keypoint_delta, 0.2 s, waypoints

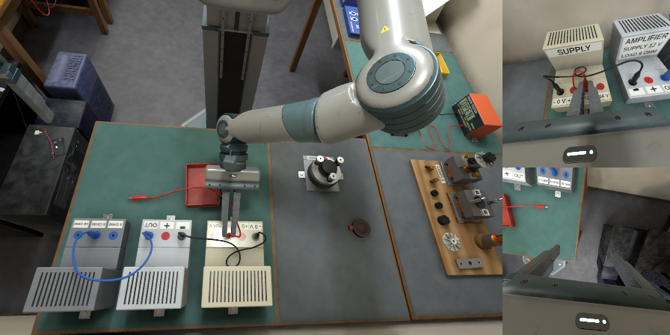R -435 489 329, 0 100 0, -100 0 -1, 128. L 35 654 133, 1 61 -79, -100 0 -2, 10. Base. Camera 722, 13 89 43, 99 -14 0

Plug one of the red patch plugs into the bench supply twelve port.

R500500501500500499500500499 L500499501511500500491500500 B500500500
